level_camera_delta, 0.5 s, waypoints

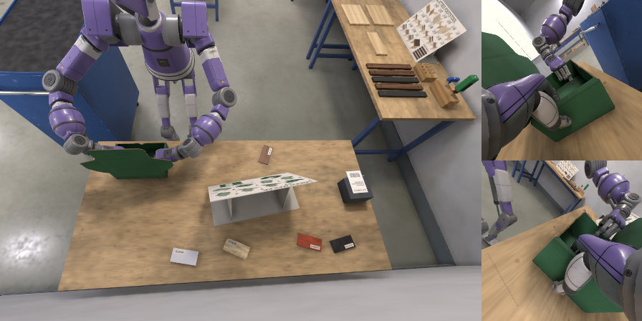R -507 1022 488, 8 99 -9, 97 -6 25, 27, tips 14 19 124, 16 77 125, 6 44 74, -10 40 66. L -303 978 466, -30 95 -3, 95 30 6, 13, tips 16 -25 125, 17 -54 122, 6 -52 70, -10 -43 56. Base. Camera 1039, 7 89 45, 100 -8 0

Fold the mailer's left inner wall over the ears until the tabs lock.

R494510503501500498503t502496501i501498501m500497501r500499500 L503496502499496517487t506450474i506528483m500504498r500500501 B500500500
